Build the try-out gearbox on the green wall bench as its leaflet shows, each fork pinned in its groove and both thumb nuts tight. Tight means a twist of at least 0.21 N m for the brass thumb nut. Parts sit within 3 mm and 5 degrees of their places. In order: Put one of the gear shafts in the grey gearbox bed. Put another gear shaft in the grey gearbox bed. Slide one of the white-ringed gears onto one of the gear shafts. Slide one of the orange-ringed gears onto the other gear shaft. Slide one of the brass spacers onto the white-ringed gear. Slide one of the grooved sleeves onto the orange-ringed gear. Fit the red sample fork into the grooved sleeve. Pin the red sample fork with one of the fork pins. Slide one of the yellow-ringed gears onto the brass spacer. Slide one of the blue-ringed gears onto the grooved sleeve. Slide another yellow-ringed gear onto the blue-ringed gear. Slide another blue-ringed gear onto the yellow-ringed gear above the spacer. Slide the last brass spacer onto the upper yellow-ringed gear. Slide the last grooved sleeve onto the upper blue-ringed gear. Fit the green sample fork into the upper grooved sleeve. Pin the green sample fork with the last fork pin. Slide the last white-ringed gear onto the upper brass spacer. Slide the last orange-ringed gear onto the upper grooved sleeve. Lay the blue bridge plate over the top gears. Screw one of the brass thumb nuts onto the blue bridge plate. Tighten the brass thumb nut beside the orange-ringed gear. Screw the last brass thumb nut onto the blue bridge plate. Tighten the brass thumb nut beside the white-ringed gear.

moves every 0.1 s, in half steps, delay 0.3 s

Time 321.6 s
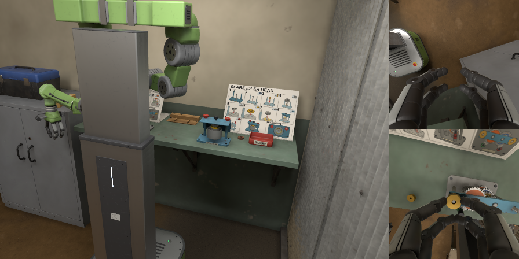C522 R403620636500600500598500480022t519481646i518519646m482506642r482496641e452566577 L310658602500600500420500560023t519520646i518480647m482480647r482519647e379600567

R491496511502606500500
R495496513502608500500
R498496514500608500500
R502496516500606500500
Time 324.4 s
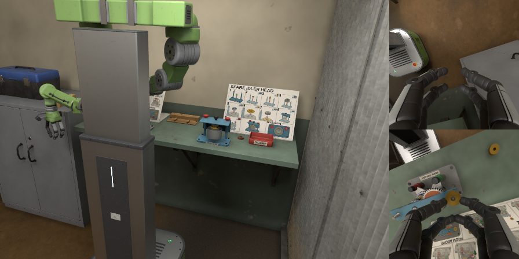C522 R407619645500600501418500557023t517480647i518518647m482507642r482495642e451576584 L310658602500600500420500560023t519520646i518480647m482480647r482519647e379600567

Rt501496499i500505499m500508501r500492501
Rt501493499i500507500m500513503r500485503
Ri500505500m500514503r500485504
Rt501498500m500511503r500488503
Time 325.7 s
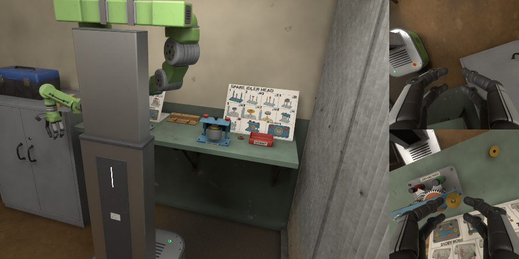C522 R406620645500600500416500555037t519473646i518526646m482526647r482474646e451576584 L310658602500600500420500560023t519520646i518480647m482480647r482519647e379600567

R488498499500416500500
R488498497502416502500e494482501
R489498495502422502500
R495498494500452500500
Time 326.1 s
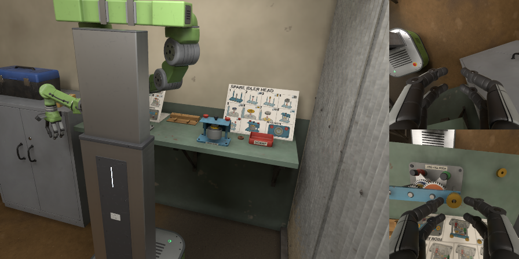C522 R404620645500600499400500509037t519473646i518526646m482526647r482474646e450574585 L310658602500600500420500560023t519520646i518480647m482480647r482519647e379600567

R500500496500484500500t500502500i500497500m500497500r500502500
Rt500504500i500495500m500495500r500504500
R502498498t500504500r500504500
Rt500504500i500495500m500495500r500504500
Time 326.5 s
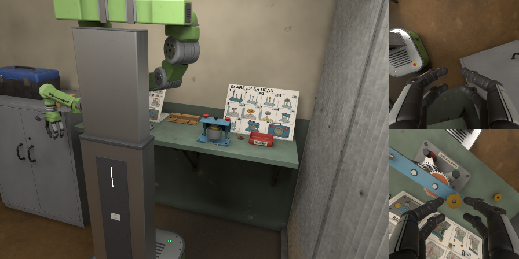C522 R402620645500600500406500465037t519473646i518526646m482526647r482474646e449571585 L310658602500600500420500560023t519520646i518480647m482480647r482519647e379599567

Rt500504500i500495500m500495500r500504500
Rt500504500i500499500m500495500r500504500
Rt500499500m500495500r500504500
Rm500495500r500504500
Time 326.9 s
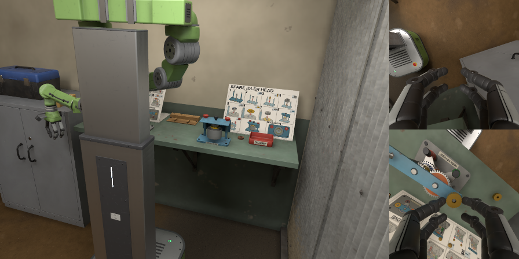C522 R402620645500600500406500465027t519478646i518521647m482520647r482479646e449571585 L310658602500600500420500560023t519520646i518480647m482480647r482519647e379599567

Rm500495500r500504500
Rm500495500r500504500
Rm500495500r500504500
Rm500495500r500504500
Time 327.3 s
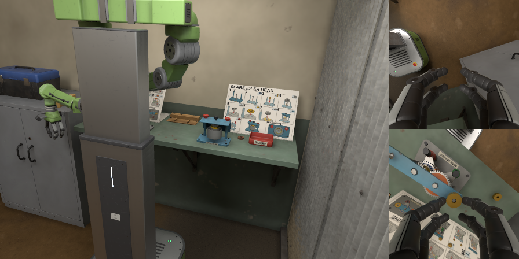C522 R402620645500600500406500465028t519477647i518522647m482514647r482483646e449571585 L310658602500600500420500560023t519520646i518480647m482480647r482519647e379599567

Rm500495500r500504500
Rm500495500r500504500
Rm500495500r500504500
Rr500504500
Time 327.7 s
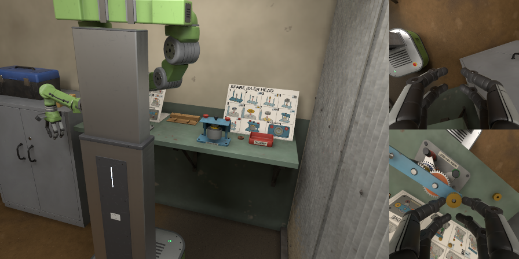C522 R402620645500600500406500465029t519477647i518522647m482509647r482487646e449571585 L310658602500600500420500560023t519520646i518480647m482480647r482519647e379599567

Rr500505500
Rr500505500
Rt500504499i500494498m500493497r500506498
Rt500513495i500480492m500480489r500518490
Rt500518493i500473489m500473484r500524485
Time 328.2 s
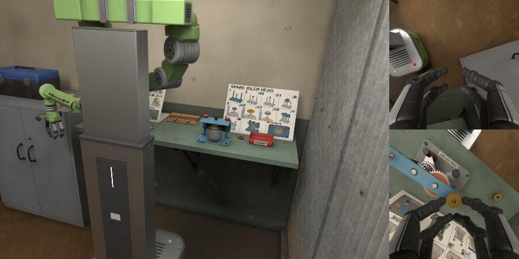C522 R402620645500600500406500465028t519477646i518522647m482506647r482492647e449571585 L310658602500600500420500560023t519520646i518480647m482480647r482519647e379599567

Rt500513496i500480493m500480489r500518490
R504496498500504500500t500514495i500478491m500478487r500520489
R506496497500524500500t500517494i500475490m500475485r500523487
R510498499500548500500t500518493i500472488m500473483r500525485
R512498499500560500500t500519492i500471487m500471482r500527484
R512498497500560500500
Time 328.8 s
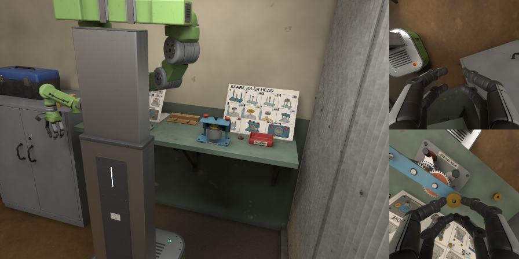C522 R402620645500600500405500469023t519480646i518520646m482504646r482494646e449572585 L310658602500600500420500560023t519520646i518480647m482480647r482519647e379599567

R510498497500548500500t500521490i500468484m500469479r500530481
R508498497500536500500t500523490i500466483m500467477r500532479
R504498496500520500500i500466482
hold
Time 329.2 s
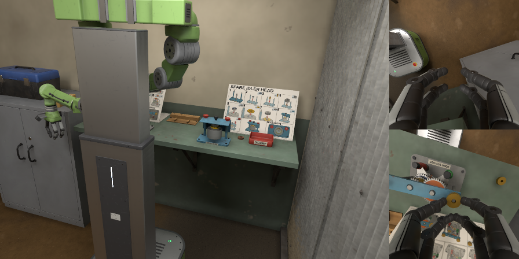C522 R404620645500600500400500510023t518480646i518519646m482503646r482494646e450573585 L310658602500600500420500560023t519520646i518480647m482480647r482519647e379599567

R501498492
hold
R501498492498502500500
R503498492498514500500
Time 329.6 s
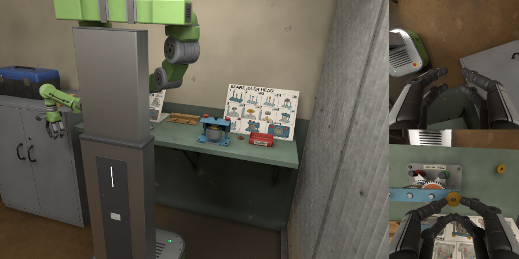C522 R405620646500600500403500523021t517481646i518518646m482503646r482494646e450574585 L310658602500600500420500560023t519520646i518480647m482480647r482519647e379599567

R505498491500526500500
R505498491500530500500
R505498489498530500500t502522490i499467483
R503498490498520500500i498467483
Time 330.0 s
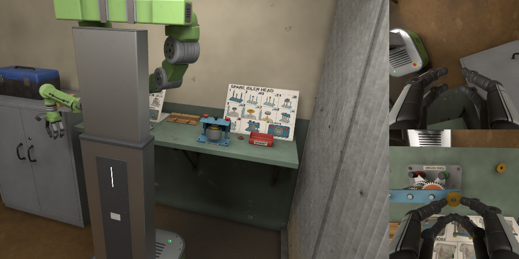C522 R405620646500600500404500530021t517481646i518518646m482503646r482494646e450574584 L310658602500600500420500560023t519520646i518480647m482480647r482519647e379599567

Ri498467483
Ri498467483
Ri498467483
Ri498467483
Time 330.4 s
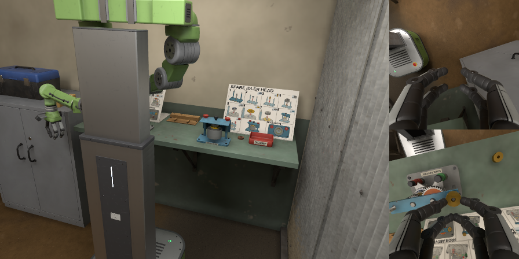C522 R406620645500600500411500546022t517481646i518519646m482503646r482494646e451575584 L310658602500600500420500560023t519520646i518480647m482480647r482519647e379599567

R501498494500506502500i498467483
R501498494500512500500i498467483
R503498494500520500500i498467483
R503498492500526500500i497467483
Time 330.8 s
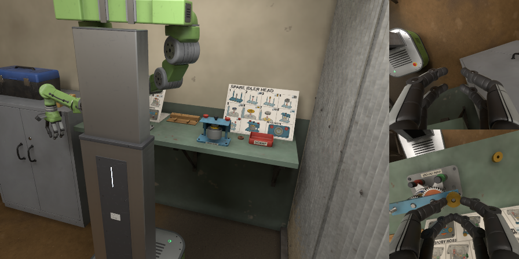C522 R406620645500600500411500546022t518481646i518519646m482503646r482494646e451575584 L310658602500600500420500560023t519520646i518480647m482480647r482519647e379599567

R501498492500518500500i497467483
Ri497467483
Ri497468483
R497500490498500502500i497468483
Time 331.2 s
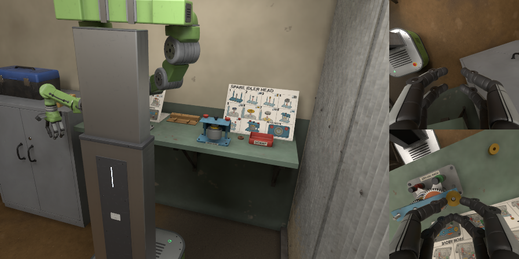C522 R407620645500600501420500560021t518481646i518518646m482503646r482494646e451576584 L310658602500600500420500560023t519520646i518480647m482480647r482519647e379599567

Rt501523489i497468483
Ri497468483
R497498490t501517493i497475489m500474484r500525485
Rt500506498i499491497m500490496r500509496
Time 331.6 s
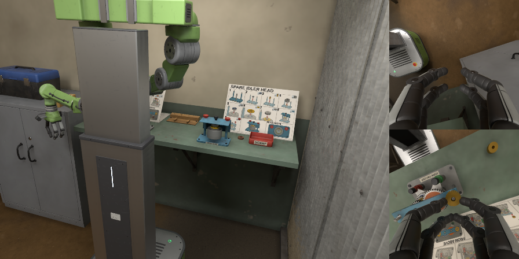C522 R407620645500600500420500560021t518481646i518518646m482503646r482494646e451576584 L310658602500600500420500560023t519520646i518480647m482480647r482519647e379599567

Rt500499500i500501500m500501500r500499500
Rt500499500m500501500r500499500
Rt500499500i500501500m500502500r500499500
Rt500499500i500501500m500502500r500499500
Rt501495500i500505500m500506500r500494500
Rt501490500i500510500m500515500r500484500
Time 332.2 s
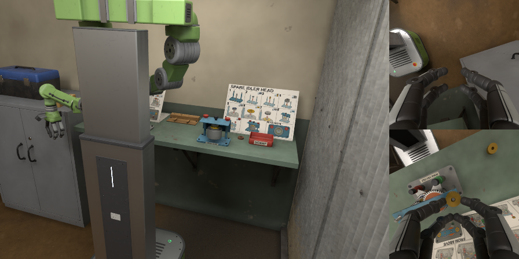C522 R407620645500600500420500560026t517478646i518520646m482505647r482491646e451576584 L310658602500600500420500560023t519520646i518480647m482480647r482519647e379599567

Rt501490500i500509500m500519500r500484500
Rt500496500i500504500
Rt500502500i500499500r500494500
Rt500505500i500497500
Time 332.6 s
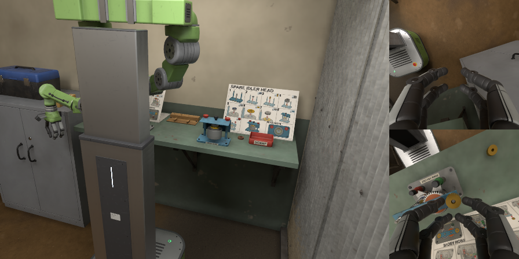C522 R406620644499600500420500560040t518471646i518527646m482514647r482483647e451576584 L310658602500600500420500560023t519520646i518480647m482480647r482519647e379599567

Rt500505500
hold
hold
hold
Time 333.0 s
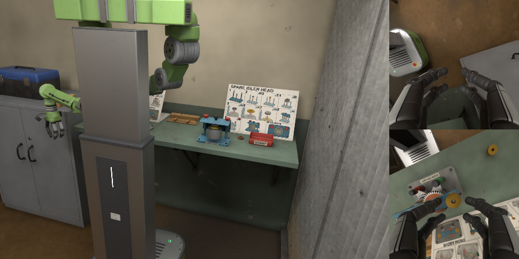C522 R406620644499600500420500560041t518471646i518528646m482526647r482474647e451576584 L310658602500600500420500560023t519520646i518480647m482480647r482519647e379599567

Rt500502500i500498500m500497500r500503500
Rt500504500i500495500m500494500r500505500
Rt500504500
Rt500504500i500496500m500494500r500505500
Rt500504500i500496500m500494500r500505500
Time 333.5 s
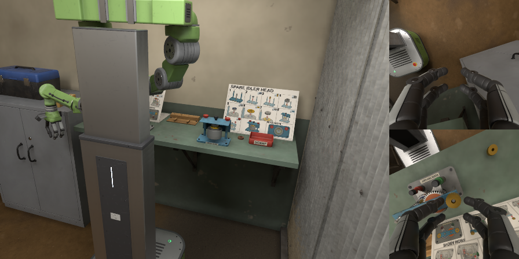C522 R406620644499600500420500560034t518475646i518525646m482524647r482476647e451576584 L310658602500600500420500560023t519520646i518480647m482480647r482519647e379599567

Rt500499500i500496500m500494500r500505500
Rt500499500i500495500m500494500r500505500
R500500498i500501500m500494500r500505500
Ri500501500m500494500r500505500
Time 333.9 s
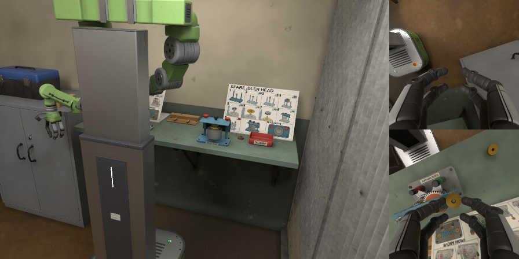C522 R406620644499600500420500560027t518478647i518521647m482518647r482481647e451576584 L310658602500600500420500560023t519520646i518480647m482480647r482519647e379599567

Rm500494500r500505500
Rm500494500r500505500
Rm500494500r500505500
Rr500505500
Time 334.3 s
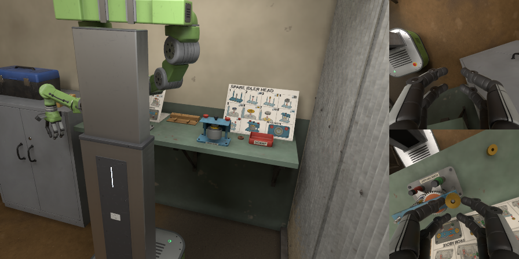C522 R406620644500600500420500560029t518476647i518521647m482510647r482487647e451576584 L310658602500600500420500560023t519520646i518480647m482480647r482519647e379599567

Rr500505500
Rt500504499i500494498m500493497r500506498
Rt500514495i500480492m500480489r500518490
Rt500523491i500469485m500469480r500529481
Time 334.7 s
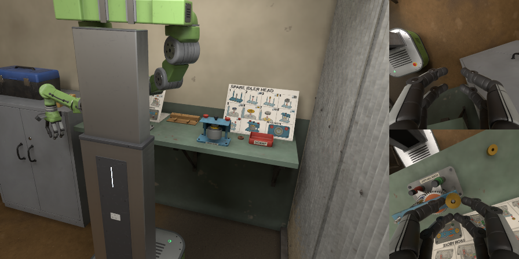C522 R406620644499600500420500560029t518477647i518522647m482506648r482492647e451576584 L310658602500600500420500560023t519520646i518480647m482480647r482519647e379599567

Rt500525489i500466483m500466476r500532478
R504496498500506500500
R505496493500532500500
R507496491502554500500
R505496493500540500500
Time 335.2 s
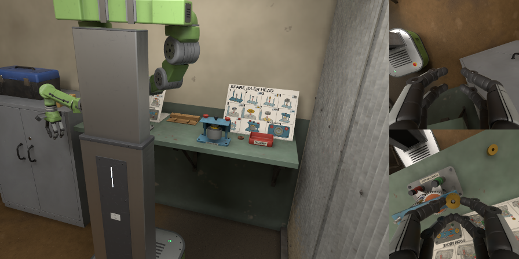C522 R406620644500600500421500562023t518479646i518518646m482504646r482494646e451576584 L310658602500600500420500560023t519520646i518480647m482480647r482519647e379599567

hold
R502498498500502500500
hold
R502496498500504500500
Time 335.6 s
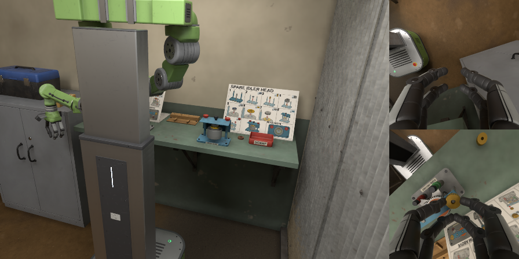C522 R407620644500600500440500580022t518480646i518518645m482504646r482494646e451577583 L310658602500600500420500560023t519520646i518480647m482480647r482519647e379599567

R504496496500520500500
R505498493500534500500
R503498494500526500500
hold
hold
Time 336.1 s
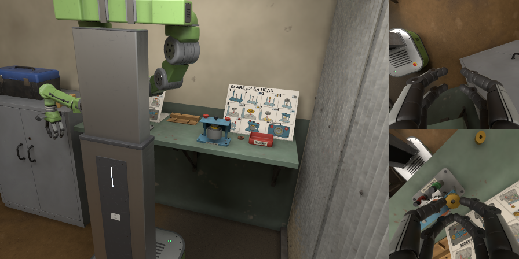C522 R407620643500600500448500585022t517479646i518518645m482504646r482494646e452578583 L310658602500600500420500560023t519520646i518480647m482480647r482519647e379599567

Rt501518493i500475489m500474484r500525486
Rt500506498i500491497m500490496r500509496
Rt500499500i500501500m500501500r500499500
Rt500499500i500501500m500501500r500499500
Rt500499500i500501500m500502500r500499500
Rt500498500i500502500m500502500r500499500
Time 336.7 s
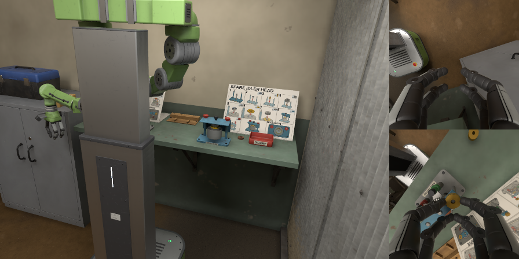C522 R408620643500600500454500589025t517478646i518519646m482504647r482493646e452578583 L310658602500600500420500560023t519520646i518480647m482480647r482519647e379599567

Rt501494500i500505500m500506500r500493500
Rt501490500i500510500m500514499r500485500
Rt501493500i500507500m500519499r500484500
Rt501498500i500503500m500515500
Rt501503500i500499500r500493500
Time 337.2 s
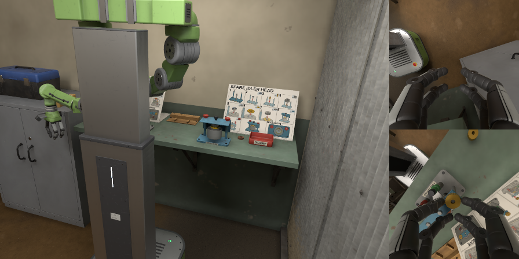C522 R408620643500600500454500589037t518472646i518524646m482511647r482486646e452578583 L310658602500600500420500560023t519520646i518480647m482480647r482519647e379599567

Rt500504500
Rt500504500m500502500
hold
hold
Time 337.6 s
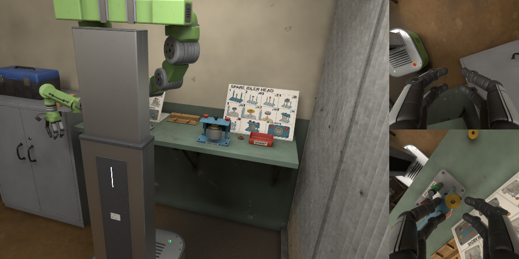C522 R408620643500600500454500589041t519470646i518527646m482525646r482475646e452578583 L310658602500600500420500560023t519520646i518480647m482480647r482519647e379599567

R502482496i500501500m500501500r500499500 L502482500
R507468495t500499500 L502464502
R534464494 L508440513
R564472493 L513420529
R588486492 L519410542
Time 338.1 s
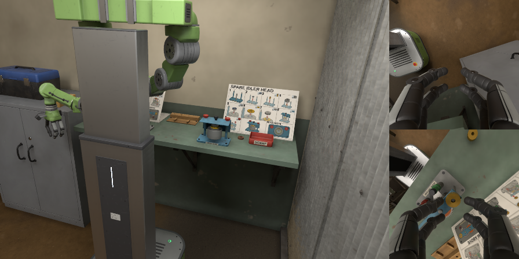C522 R408617643500600500454500589038t518473646i518527646m482527646r482473646e451577583 L310655602500600500420500560023t519520646i518480647m482480647r482519647e379599567

R602500490 L522412554
R606506490 L527416559
R606506490 L531424563
R604506490 L546450567
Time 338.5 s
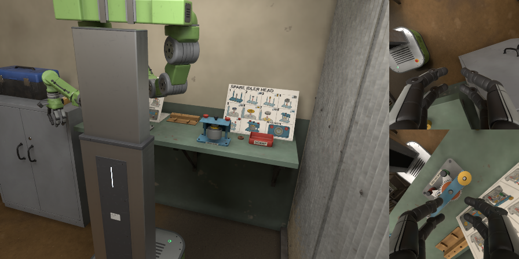C522 R422613642500600500454499589039t518472646i518528646m482527646r482473646e458578581 L313638610499600500420499560023t519520646i518480647m482480647r482519647e378594569

R606508490 L560478570
R608508490 L570510564
R608508490 L571530558
R606506490 L564538547
